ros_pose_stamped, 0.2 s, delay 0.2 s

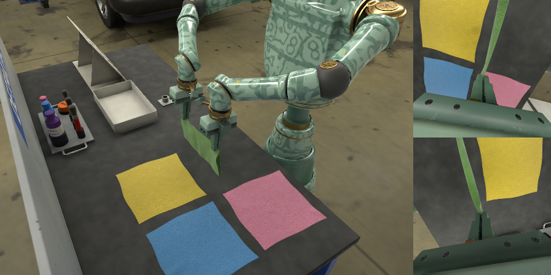R 516 -98 191, 10 0 -99, 99 -1 10, 3. L 517 102 191, 9 0 -100, -100 2 -9, 2. Base. Camera 968 726 885, -42 -63 -65, -83 55 0
right_pose: {position: {x: 0.5158, y: -0.0982, z: 0.1913}, orientation: {x: 0.710, y: 0.702, z: 0.035, w: 0.037}}
right_gripper: {position: 0.0027}
left_pose: {position: {x: 0.5170, y: 0.1015, z: 0.1910}, orientation: {x: -0.701, y: 0.712, z: -0.029, w: 0.032}}
left_gripper: {position: 0.0024}
base: {forward: 0.0000, left: 0.0000, turn_left: 0.000}

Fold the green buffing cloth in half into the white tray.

right_pose: {position: {x: 0.5718, y: -0.0963, z: 0.1980}, orientation: {x: 0.710, y: 0.702, z: 0.044, w: 0.045}}
right_gripper: {position: 0.0051}
left_pose: {position: {x: 0.5722, y: 0.1031, z: 0.1973}, orientation: {x: -0.700, y: 0.711, z: -0.042, w: 0.046}}
left_gripper: {position: 0.0000}
base: {forward: 0.0001, left: 0.0002, turn_left: 0.000}
